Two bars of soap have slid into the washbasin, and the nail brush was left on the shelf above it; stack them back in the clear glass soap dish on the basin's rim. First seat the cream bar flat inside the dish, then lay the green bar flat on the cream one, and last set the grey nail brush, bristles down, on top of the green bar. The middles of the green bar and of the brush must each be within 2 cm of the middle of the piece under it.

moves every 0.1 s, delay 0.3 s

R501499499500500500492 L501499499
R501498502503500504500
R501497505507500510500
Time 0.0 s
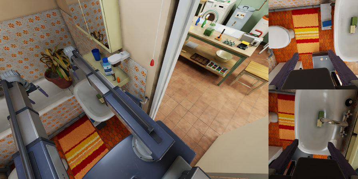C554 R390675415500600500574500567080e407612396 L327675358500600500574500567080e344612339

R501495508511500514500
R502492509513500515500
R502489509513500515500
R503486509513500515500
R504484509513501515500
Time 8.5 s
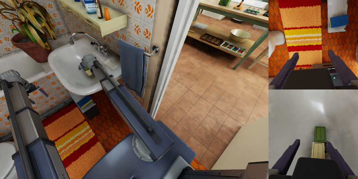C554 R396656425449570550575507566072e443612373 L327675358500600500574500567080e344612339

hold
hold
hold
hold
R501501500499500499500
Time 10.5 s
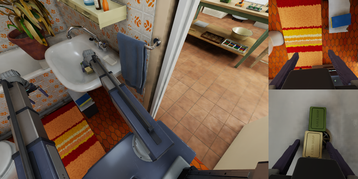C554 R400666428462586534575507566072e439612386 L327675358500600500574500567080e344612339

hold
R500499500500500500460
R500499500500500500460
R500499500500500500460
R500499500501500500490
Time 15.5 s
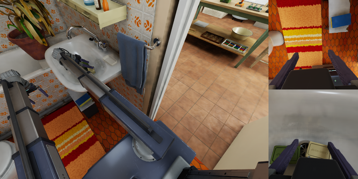C554 R409658431558573535555496416080e391612392 L327675358500600500574500567080e344612339

hold
hold
hold
hold
hold
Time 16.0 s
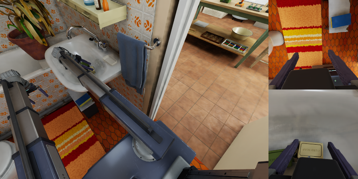C554 R411658427563573525545492411080e390612394 L327675358500600500574500567080e344612339

hold
hold
R496501498500500502500
R491503497500501504500
R492509497498501507500
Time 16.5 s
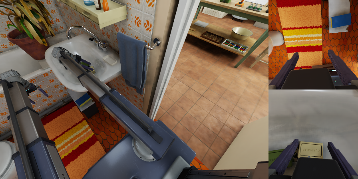C554 R411658427563573525545492411080e390612394 L327675358500600500574500567080e344612339

R497514498495501510500
R501515499494501511500
R501513500495501510500
R500507500497500507500
hold
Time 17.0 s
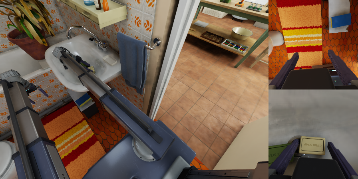C554 R408663426554582521544493411080e393612396 L327675358500600500574500567080e344612339

hold
R501499499500500500460
R501499499500500500460
R501499499500500500460
hold
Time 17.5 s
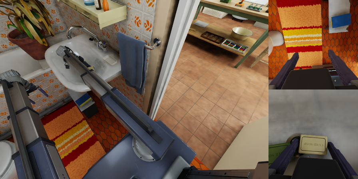C554 R408666427549585518545494411080e395612397 L327675358500600500574500567080e344612339

hold
R500499500500500500490
R500499500500500500490
R501499500500500500490
hold
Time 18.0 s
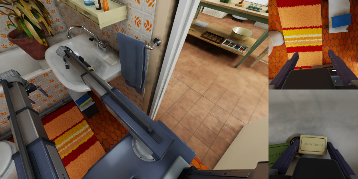C554 R408666426549585518545493411074e395612397 L327675358500600500574500567080e344612339

hold
hold
hold
hold
R500498499
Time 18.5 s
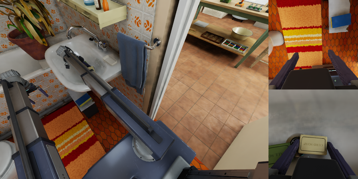C554 R408666427549585518545494411074e395612397 L327675358500600500574500567080e344612339

hold
hold
hold
hold
hold
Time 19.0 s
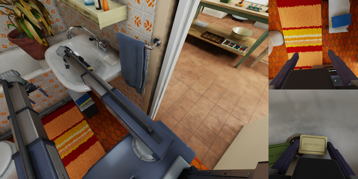C554 R408666426549585518545493411074e395612397 L327675358500600500574500567080e344612339

hold
hold
R505490501503500494500
R510481501506498488500
R519479496508493487500
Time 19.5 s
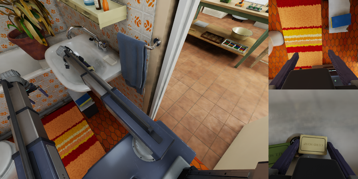C554 R408666426549585518545493411074e395612397 L327675358500600500574500567080e344612339

R526482490506489490500
R521488491504491494500
R509494496
hold
hold
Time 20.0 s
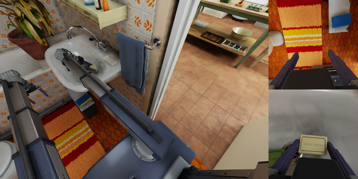C554 R417658424559574532553494416074e398612387 L327675358500600500574500567080e344612339

hold
R501497499 L500497499
R501493500e500494500 L500493499e500494500
R500486500e500488500 L500486500e500488500
R500479500e500481500 L501479500e500481500
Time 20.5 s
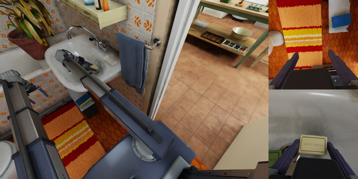C554 R417658424560573533554494416074e398612387 L327675358500600500574500567080e344612339

R500474499e499477499 L501474500e500477500
R501469499e498476498 L501469499e500476500
R501468499e497476498 L500468499e500476500
R500469499e498476499 L500467499e500476500
R500471500e499477500 L500468500e500477500
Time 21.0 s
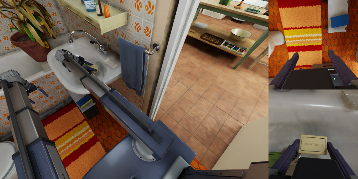C554 R417658424560573533554494416074e398612387 L327675358500600500574500567080e344612339

R500471500e499476500 L501467500e500476500
R501471500e500476500 L501468500e500476500
R501471499e500476499 L501467499e500476500
R501471499e499476499 L500467499e500476500
R500471499e499476500 L500468499e500476500
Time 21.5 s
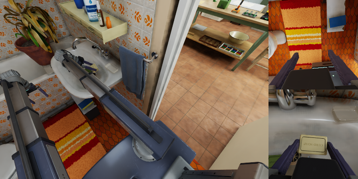C554 R417657424561572533554493416074e397612386 L327675358500600500574500567080e344612339

R500472500e499476500 L500468500e500476500
R500472500e500476500 L501469500e500476500
R501473499e501476500 L501470500e500476500
R501477499e502476501 L501474499e500476500
R501483499e503482501 L500480499e500482500
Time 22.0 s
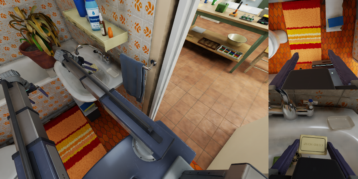C554 R417657424561572533554493416074e397612386 L327675358500600500574500567080e344612339

R501491500e501491501 L500489499e500491500
hold
hold
hold
hold
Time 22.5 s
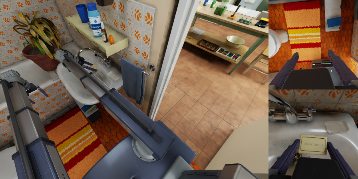C554 R417658424560573533554494416074e398612387 L327675358500600500574500567080e344612339

R519502497499495502500
R538505494499491504500
R550506491499489506500
R548505490499489506500
R548504489500490505500 L501499500
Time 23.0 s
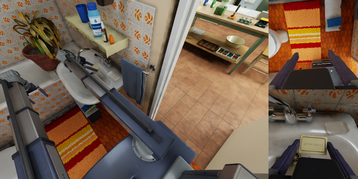C554 R424659424556575535559494419074e407612384 L327675358500600500574500567080e344612339

R547503487500491504500
R545504487499494504500
R540506489497497505500 L500499499
R528509494494499506500
R514511497492500507500
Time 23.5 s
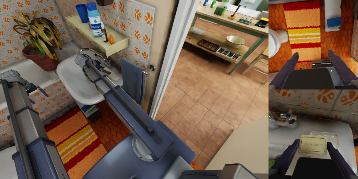C554 R447662418542580542571499430074e437612372 L327675358500600500574500567080e344612339

R505508499494500505500
hold
R500499499500500501500
hold
hold
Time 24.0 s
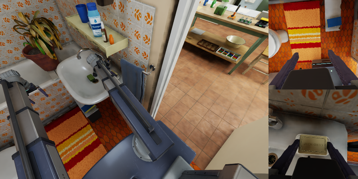C554 R455667416535587535572499431074e448612373 L327675358500600500574500567080e344612339

hold
R500499499
R500500499 L500501500
R500502499 L500502500
R500503500 L501503499
